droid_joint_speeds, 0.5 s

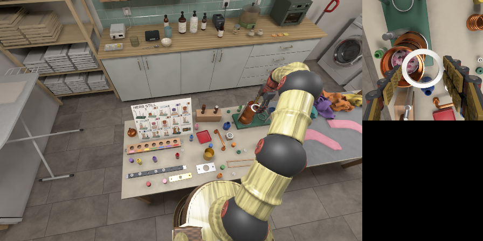R joints 29 47 19 61 0 53 -121, 678 -365 1050, -1 0 -100, -100 -2 1, 70. Torso joints 417. Base. Camera 50 184 1895, 53 -2 -85, -3 -100 0

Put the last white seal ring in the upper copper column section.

[-0.04, 0.14, -0.08, -0.17, 0.00, 0.11, 0.03, 0.56, 0.000, 0.000, 0.000, 0.000]
